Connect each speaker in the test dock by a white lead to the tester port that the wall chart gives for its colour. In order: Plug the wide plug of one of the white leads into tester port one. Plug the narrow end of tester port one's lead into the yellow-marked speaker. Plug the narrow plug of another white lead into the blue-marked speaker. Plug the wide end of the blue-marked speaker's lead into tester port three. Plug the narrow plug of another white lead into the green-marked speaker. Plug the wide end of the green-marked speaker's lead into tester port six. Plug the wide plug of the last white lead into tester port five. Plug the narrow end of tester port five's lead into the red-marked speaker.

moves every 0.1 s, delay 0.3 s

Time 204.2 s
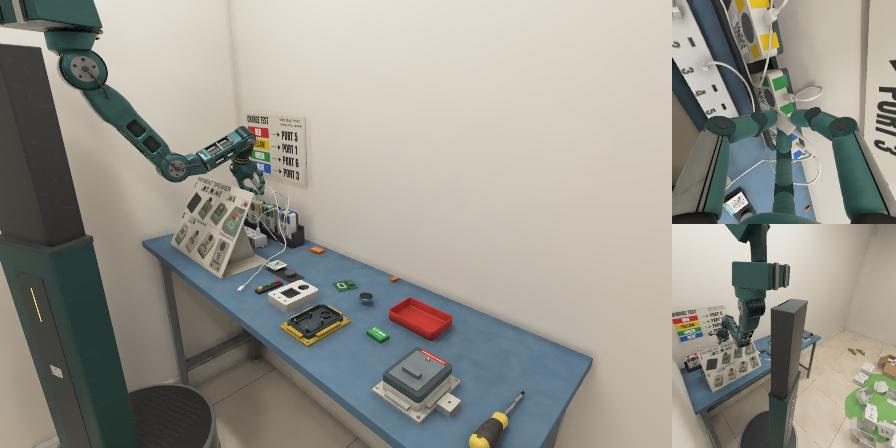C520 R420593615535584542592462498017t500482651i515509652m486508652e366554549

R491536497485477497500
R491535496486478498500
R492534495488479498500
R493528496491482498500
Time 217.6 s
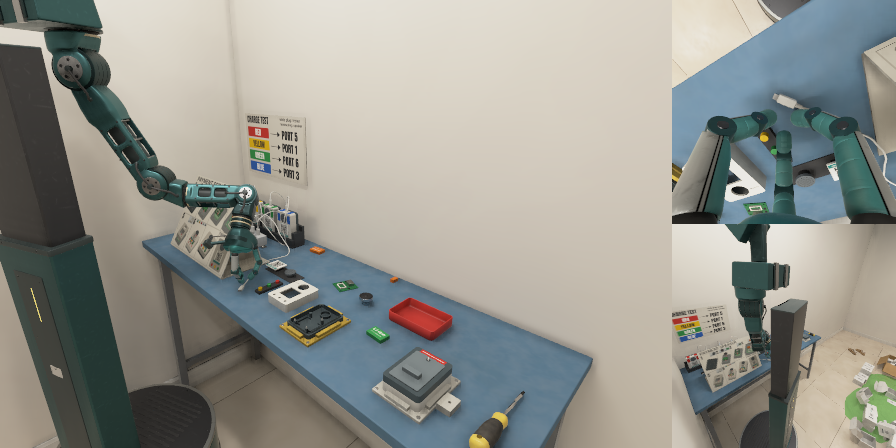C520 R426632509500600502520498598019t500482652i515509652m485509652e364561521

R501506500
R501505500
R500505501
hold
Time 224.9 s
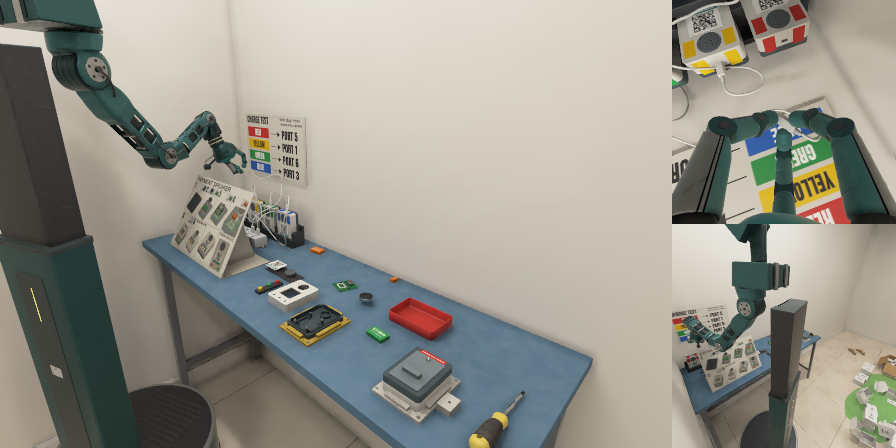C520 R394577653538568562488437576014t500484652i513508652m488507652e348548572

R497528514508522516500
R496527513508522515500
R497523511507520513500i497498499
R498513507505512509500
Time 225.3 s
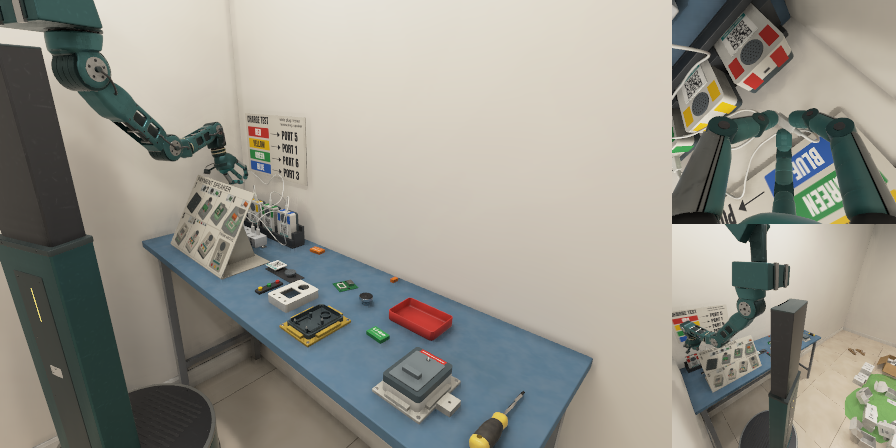C520 R392590660541572557528431567014t500484652i513507652m488507652e350542578

hold
hold
R501500500500500500500
R500500500
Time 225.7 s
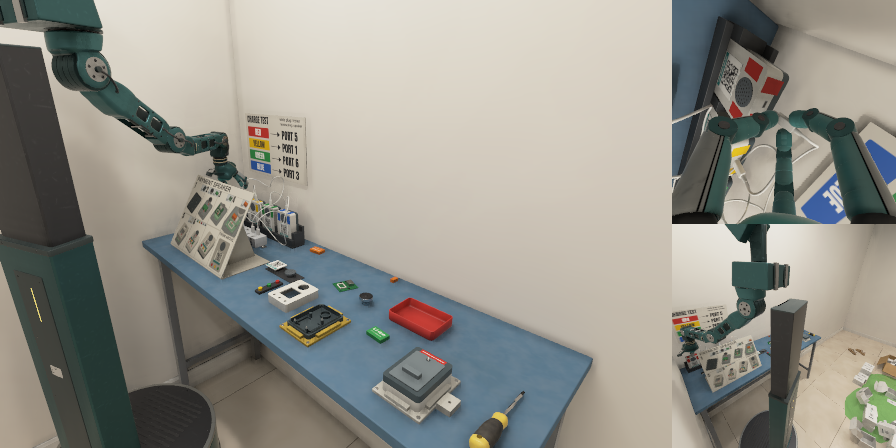C520 R390599665542574552557433549014t500484652i513508652m488507652e352537582

hold
hold
R499505501500499500500
R499509501500498500500
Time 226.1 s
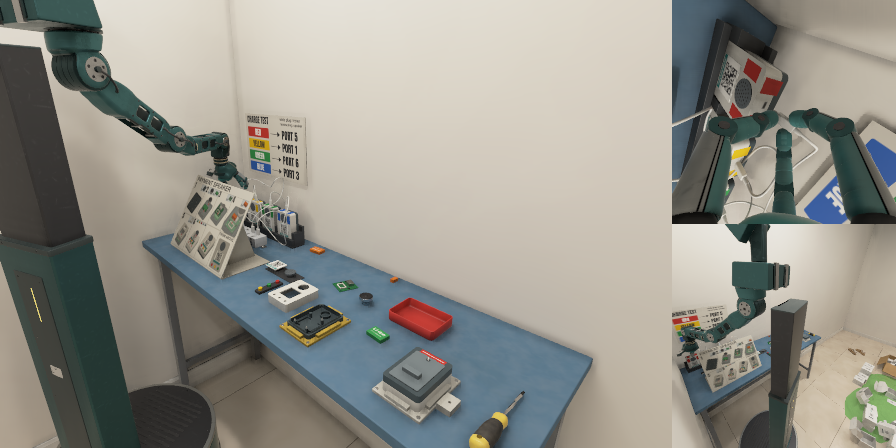C520 R391599665542574552557434548014t500484652i513508652m488507652e353536582

R500509501
R501506500
R502504498
R502504497
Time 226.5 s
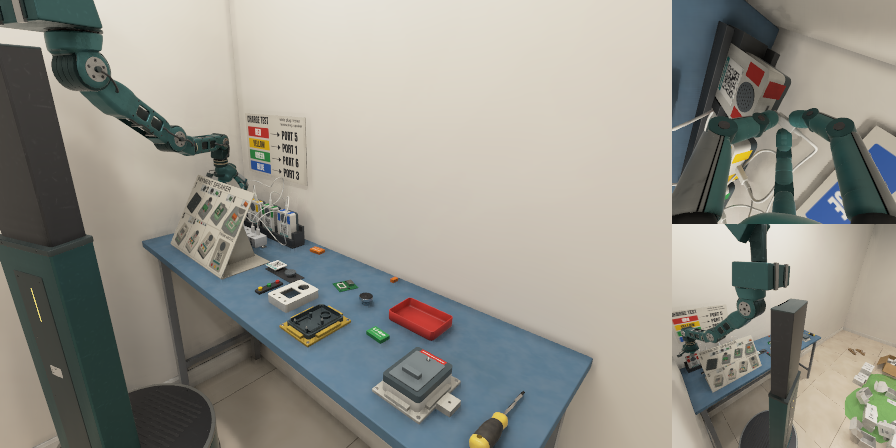C520 R390601665541574553557434549014t500484652i513508652m488507652e353536583

R501504498
R500503499
R499502498
R497501498
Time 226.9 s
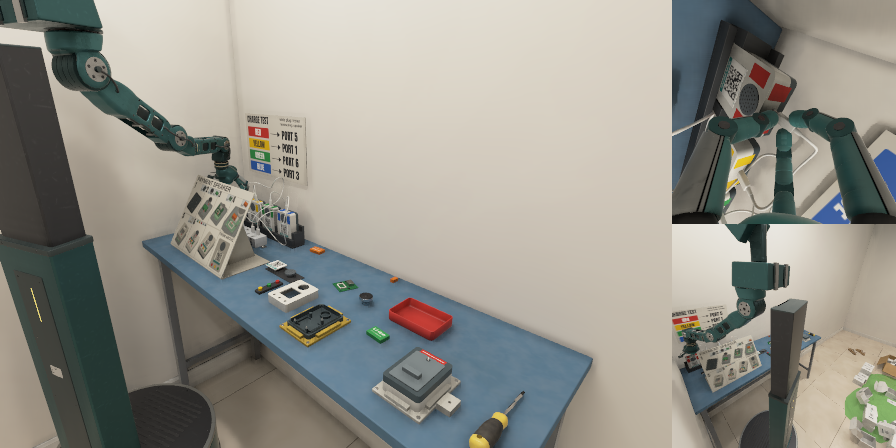C520 R391604665541574553557434549014t500484652i513508652m488507652e353536583

R496501497
R496500497
R496500497
R496500497
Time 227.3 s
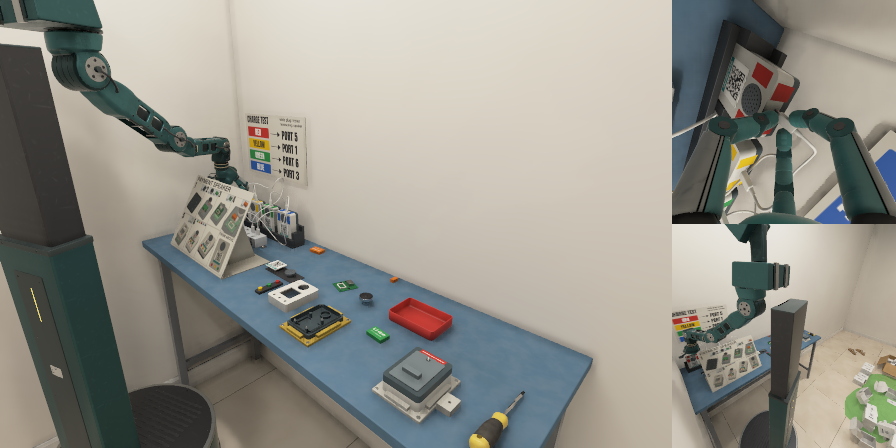C520 R391604664541574553557434549013t500484651i513508652m488507652e353537582

hold
R499500500
R500500500
hold
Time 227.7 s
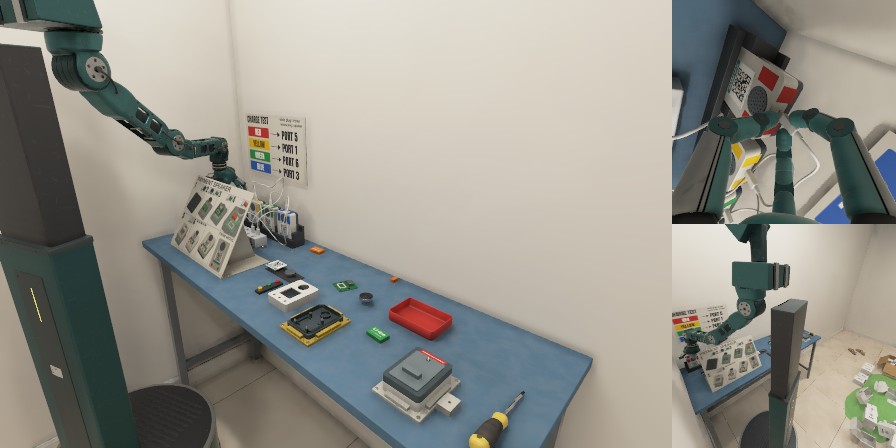C520 R389604663541574553557434549013t500484651i513508652m488507652e352539580

R500500500
hold
hold
hold
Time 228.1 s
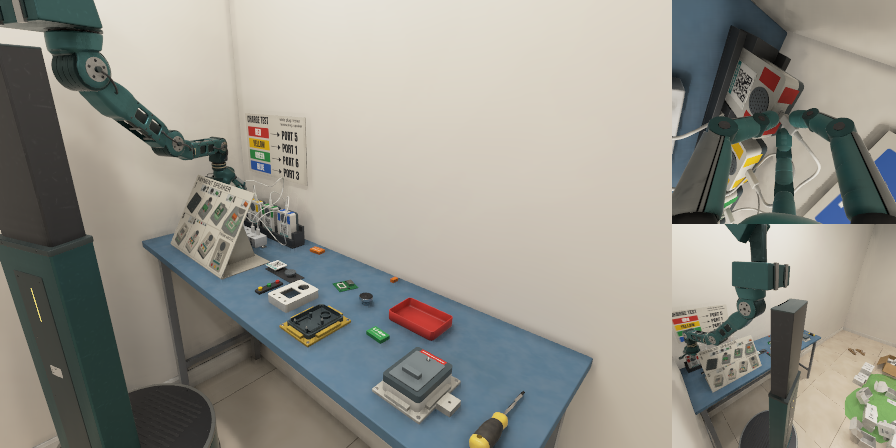C520 R389604663541574553557434549013t500484651i513508652m488507652e351540580

Rt500503498i493496496m507496496
Rt500513494i481489488m519489488
Rt500523486i469482475m531482475
R500500500t500524484i464479468m536479467
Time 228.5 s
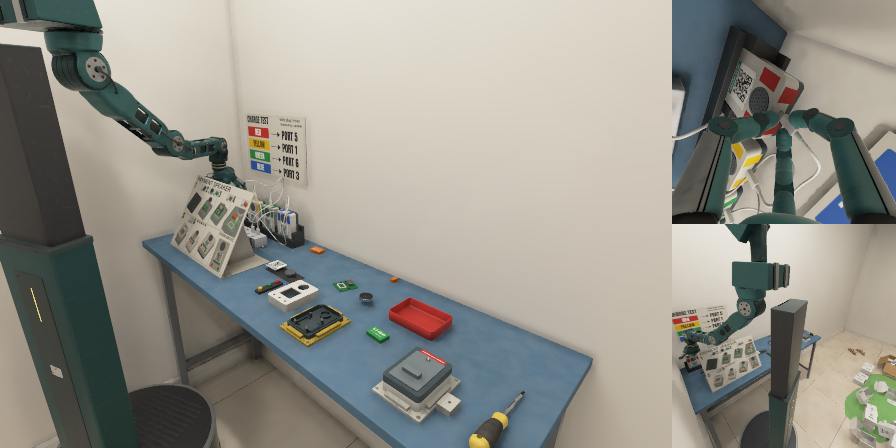C520 R389604663541574553557434549013t500484651i513508652m488507652e351540580

Rt500514489
R500501500t500504498i470483476m530482475
Rt500507495i465480469m535480468
Ri465480468
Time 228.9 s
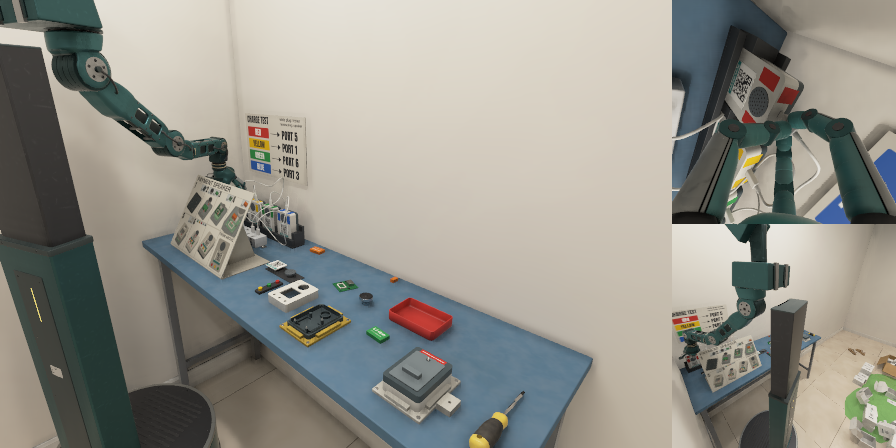C520 R389604663541574553557434549001t500502642i511507651m490506651e351540580

Rm535480467
hold
hold
R500501500
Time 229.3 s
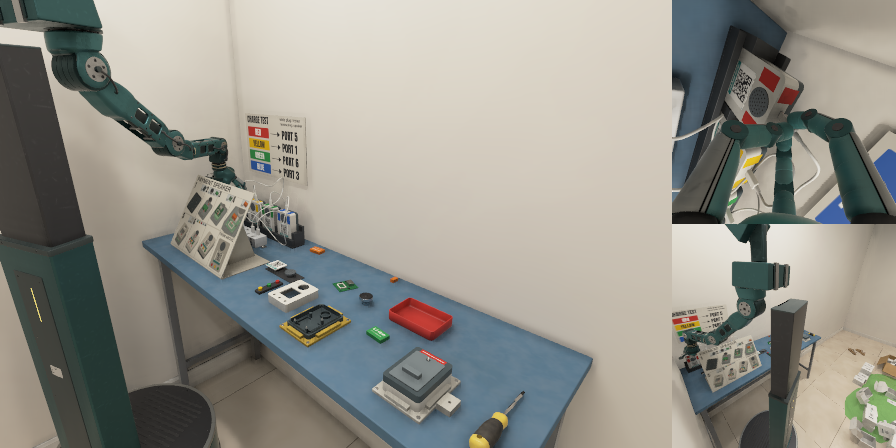C520 R389604663541574553557434549002t500503642i511506651m490506651e352539580

R500503500
R500505499
R499507499
R499509499
R499509499
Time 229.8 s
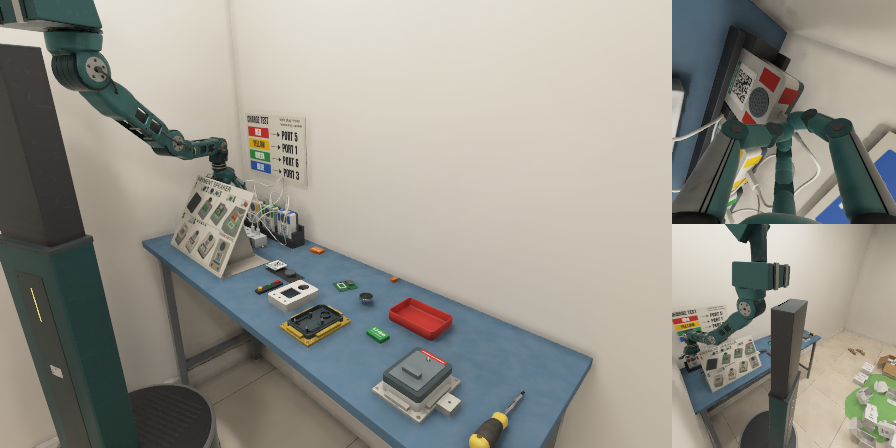C520 R389605663541574553556433549002t500503642i511506651m490506651e352539580

R499510499499500500500
R499511499i466480469
hold
Rm535480468
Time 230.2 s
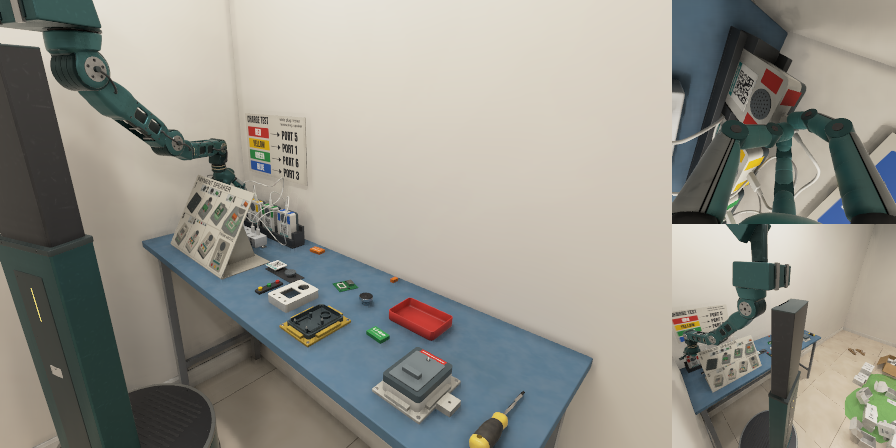C520 R389605663542573554556433548002t500503642i511506651m489506651e351539580

hold
R500504499
R501500500
R501498500
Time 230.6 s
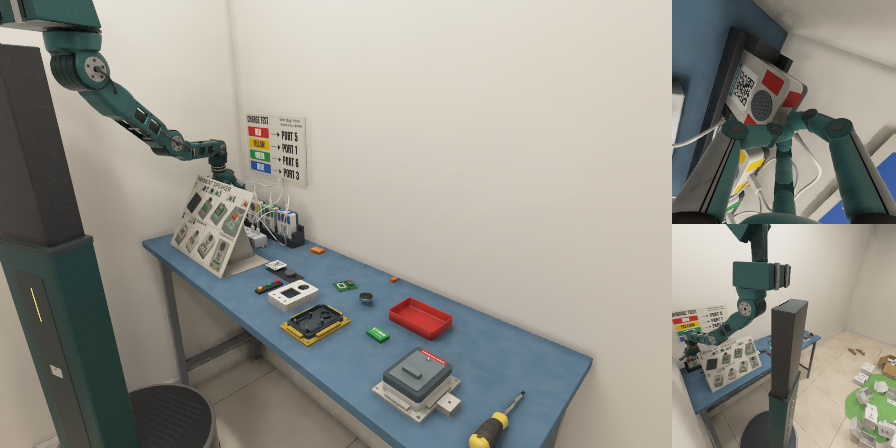C520 R388606663542573554556432548002t500503641i511506651m490506651e351539580

R501498500
hold
hold
hold
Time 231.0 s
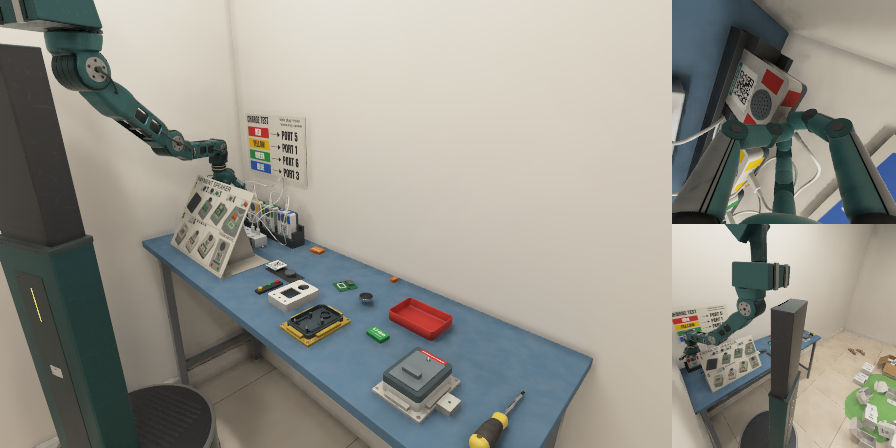C520 R389606663542574553556433549002t500503642i511506651m490506651e351540580

hold
R500498501
hold
hold
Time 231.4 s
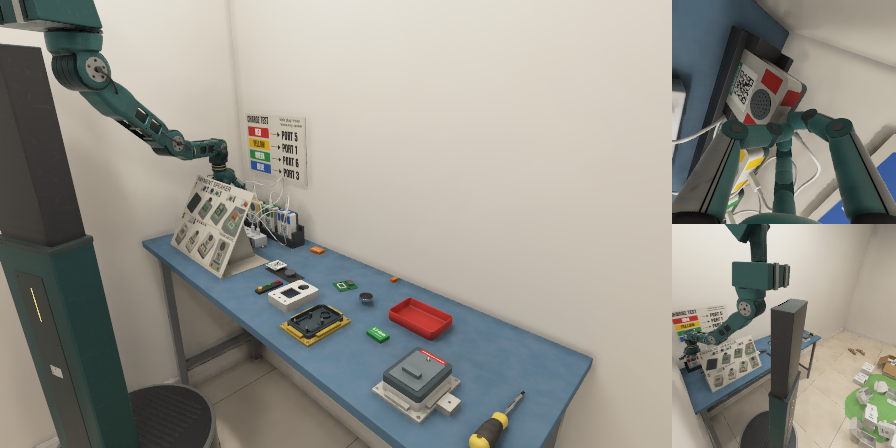C520 R389606663541574553556433549002t500503642i511506651m490506651e352539580

Rt500504497i480489487m520488486
Rt500499500i499500500m501500500
Ri501500500m499500500
Rt500498500i501501499
Rt500498500m500500499
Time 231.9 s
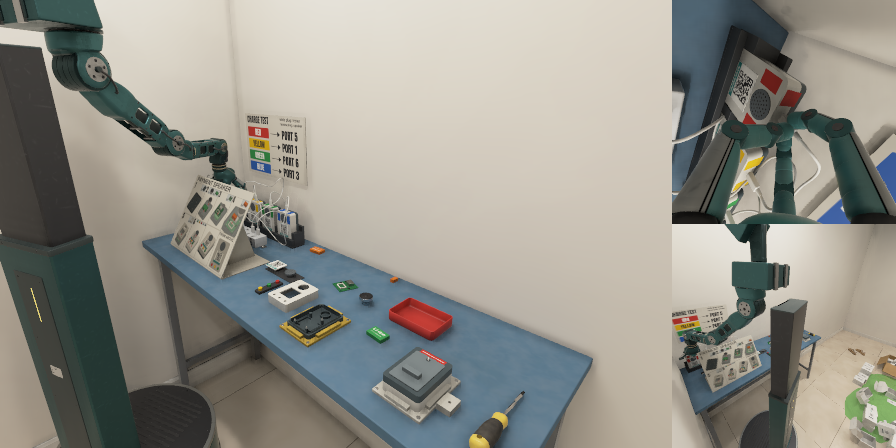C520 R389605663542574553556433549002t500503642i511506651m489506651e352539580

Ri500500499m500500499
hold
hold
hold
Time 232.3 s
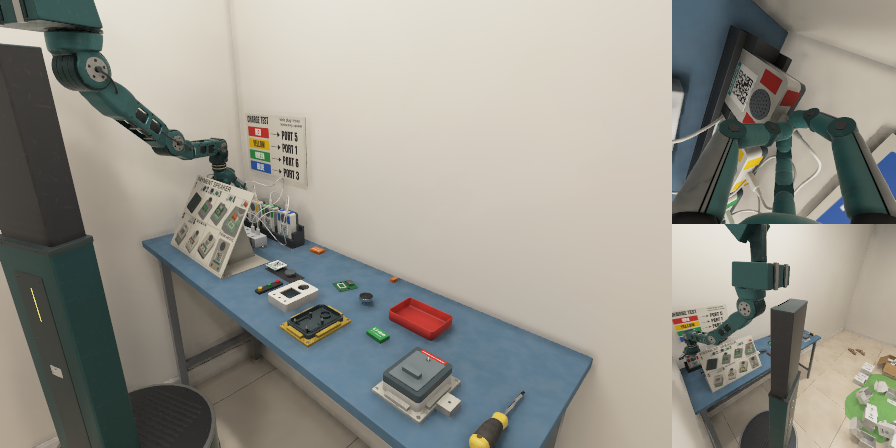C520 R389605663542574553556433549004t500501642i514508651m487508652e352539580

hold
hold
R499501499
Rm501499499
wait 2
Rt500487511i503502502m498501502
hold
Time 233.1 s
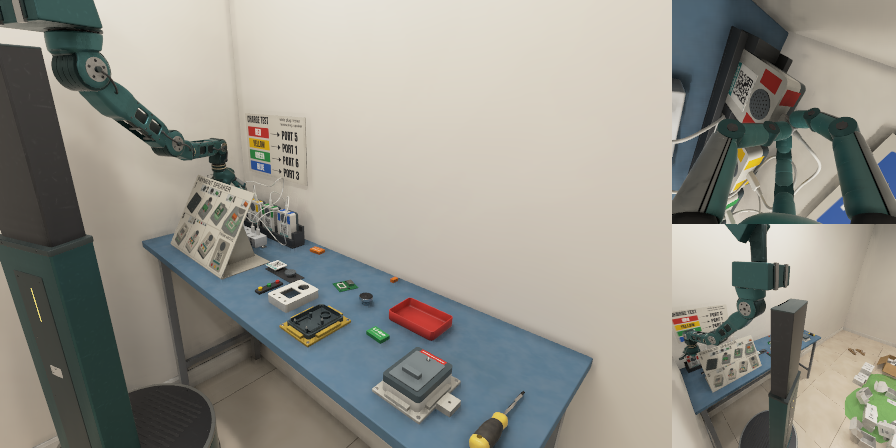C520 R389605663542574553556433549004t500500642i514508651m487508651e351540580

Rt500491508m498501501
Rt500501502
Rt500503501
Rt500504501
Rt500503500i499499500
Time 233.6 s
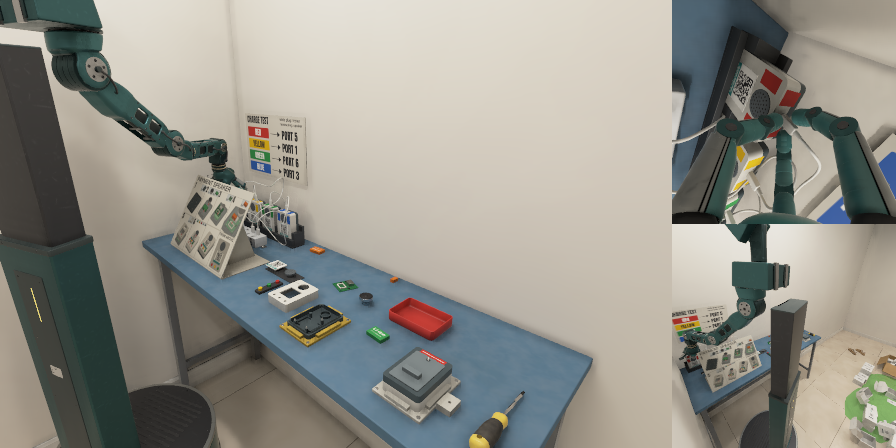C520 R389605663542574553556433549014t500490652i516509653m485509653e351540580

Rt500507496i488493495m511494495
Rt500502500i498499500m502499500
Rt500499501i496498501
Rt500508495i487493492m512493493
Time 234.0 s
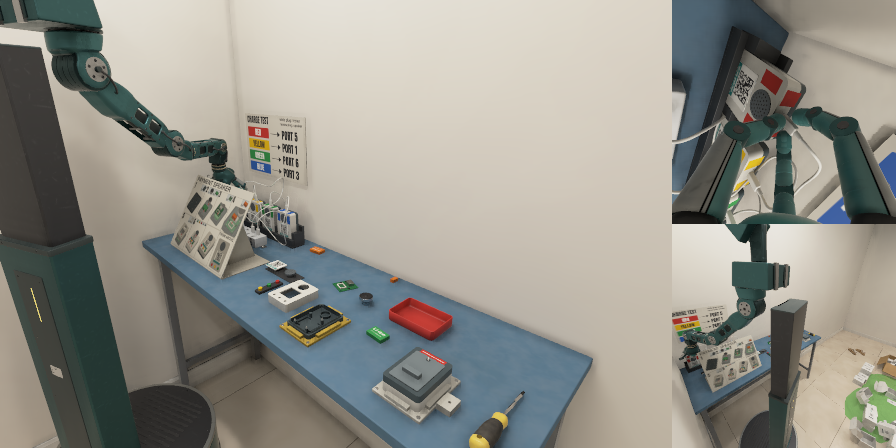C520 R388605663542574553556433549012t500494653i517510653m485509652e351540580

Rt500521485i473484479m527485480
Rt500528477i464479466m536479467
Rt500524481
Rt500521484
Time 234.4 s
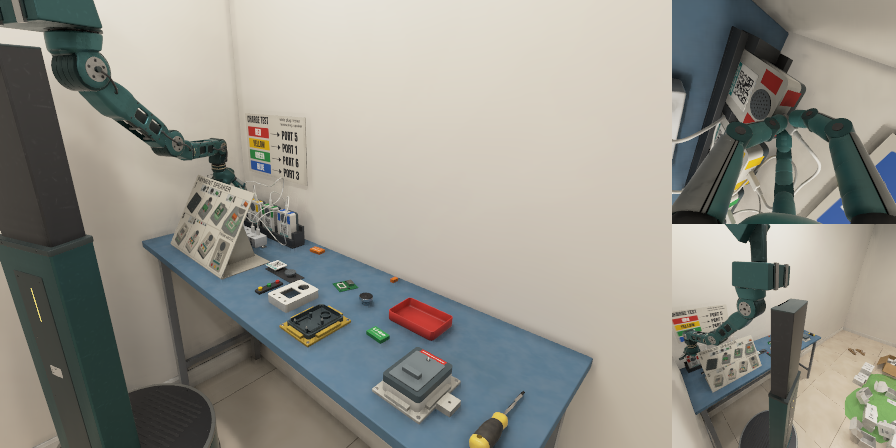C520 R388605663542574553556433549005t500496652i512507653m487507652e351540580

hold
R500499500500500499500
R500499501499500498500t500520485i465481468m535481468
R499499501497500497500
R498499501497500497500
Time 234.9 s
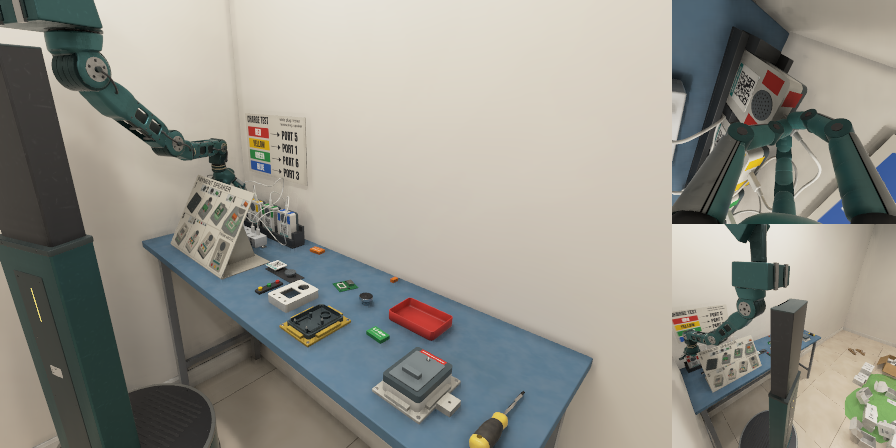C520 R388606663541574553556434549001t500502648i511506651m489506651e351540580

R499499501498500498500t500519485i465481467m535481468
R499500500i465481467m535481467
R499502499i465481467m535481467
R499505499t500519486i465481467m535481467
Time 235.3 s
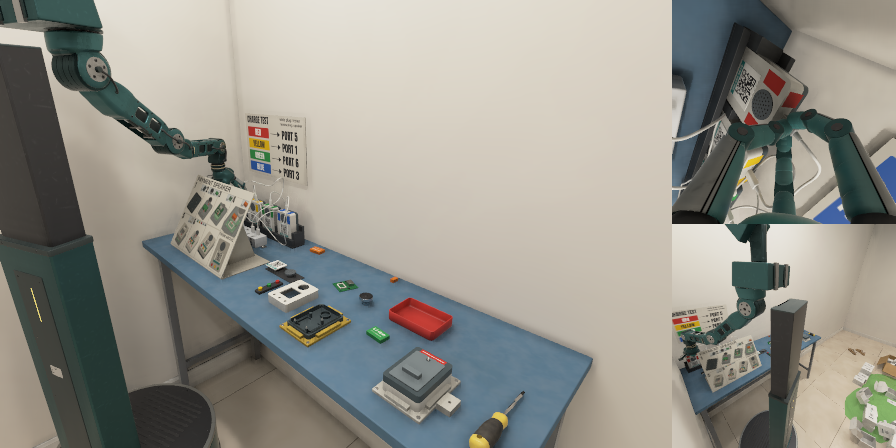C520 R388606663544574550554433551001t500502648i511506651m489506651e351538582

R499507499i464482467m536482467
R499508499t500521483i464482468m535482468
R499509499i467481469m533481470
R499509499
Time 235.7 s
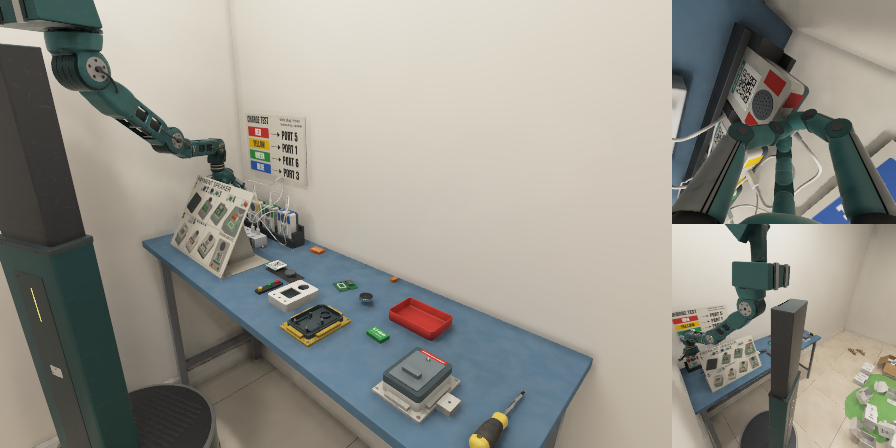C520 R388606663545574550554433551002t500503647i511506651m489506650e350537582

hold
hold
R500505499
hold
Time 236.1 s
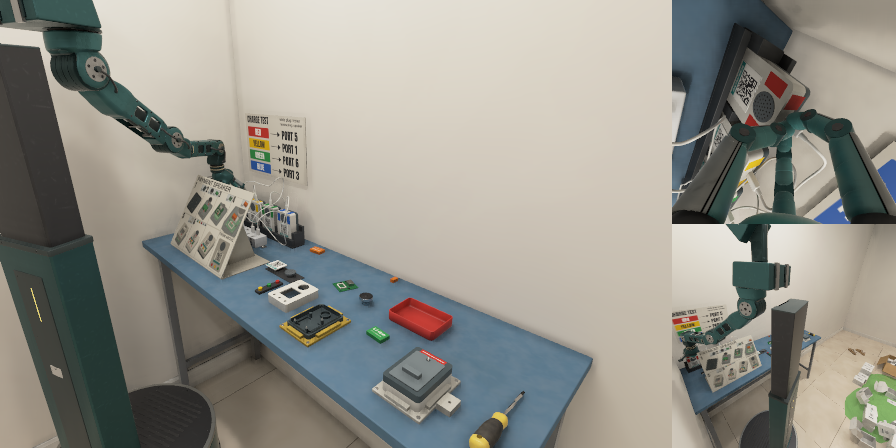C520 R388607663545573551553432551003t500505646i510506650m489506650e350537583

hold
R500501501500500500500
hold
Rt500518484i468481470m532481470
